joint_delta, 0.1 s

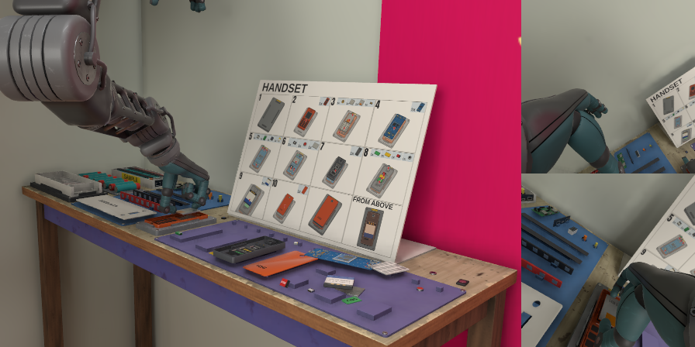R joints -29 24 -34 115 -28 -51 56, 279 -123 17, 0 5 -100, 100 -3 0, 25, tips 16 19 107, 17 73 108, 7 45 62, -10 42 56. L joints 102 20 -88 133 68 -101 111, 340 -21 445, 0 0 -100, -100 0 0, 96, tips 15 12 123, 21 -106 124, 4 -106 125, -13 -107 122. Torso joints 560. Base. Camera -343 -997 296, 68 71 -18, 73 -69 2

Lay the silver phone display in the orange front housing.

R498494503490490511511485t500506499i500494498m500500500r500500500 B500500500
